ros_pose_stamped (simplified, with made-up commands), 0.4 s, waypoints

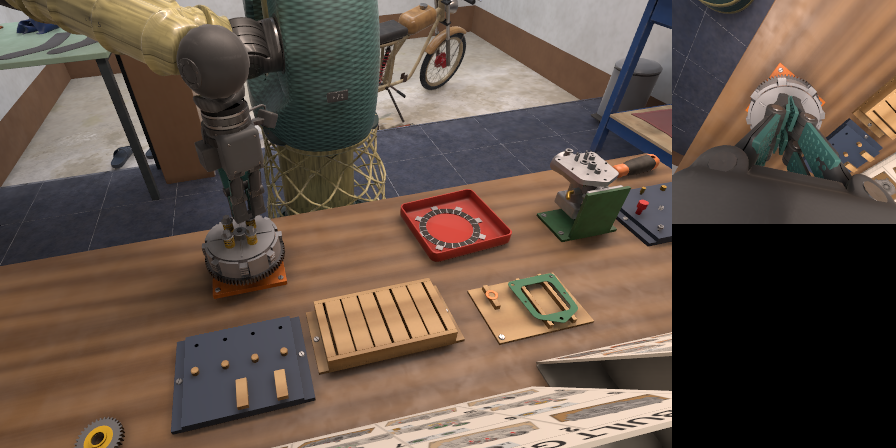R 709 -304 113, 0 1 -100, 95 31 0, 0. Base. Camera 1266 -307 529, -73 19 -65, 29 96 -4
pose: {position: {x: 0.7093, y: -0.3044, z: 0.1133}, orientation: {x: -0.586, y: -0.810, z: -0.001, w: 0.003}}
gripper: {position: 0.0004}
base: {forward: 0.0000, left: 0.0000, turn_left: 0.000}

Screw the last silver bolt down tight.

pose: {position: {x: 0.7089, y: -0.3042, z: 0.1139}, orientation: {x: -0.855, y: -0.518, z: 0.000, w: 0.003}}
gripper: {position: 0.0000}
